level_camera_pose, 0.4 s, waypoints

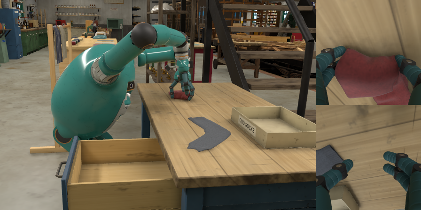R 138 311 1484, 17 99 2, 1 -3 100, 51, tips 0 -35 145, 12 33 146, -12 33 146. L 139 401 1735, 0 100 0, -95 0 32, 81, tips 0 53 146, 12 -45 147, -12 -45 147. Base. Camera 1240, 0 25 97, 100 -2 0
R534578621517599502501497600051t500500500i500500500m500500500 L535600684500600500405500532081t500500500i500500500m500500500 B500500500

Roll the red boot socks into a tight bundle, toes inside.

L534600684500600500405500532057t500483499i500515499m500515499
